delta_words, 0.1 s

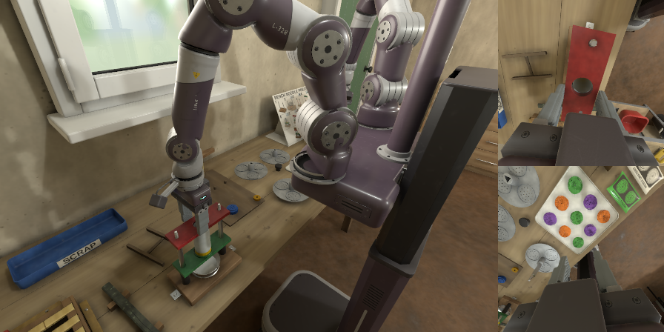R 371 393 996, 0 100 0, 98 0 19, 42. L -133 453 449, -1 100 1, 74 1 -67, 55. Base. Camera 666, 1 53 85, 100 -1 0

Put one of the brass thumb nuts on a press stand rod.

R right 0 tipaway 0 L left 3 up 26 away 24 ccw 4 close 10 B500500500
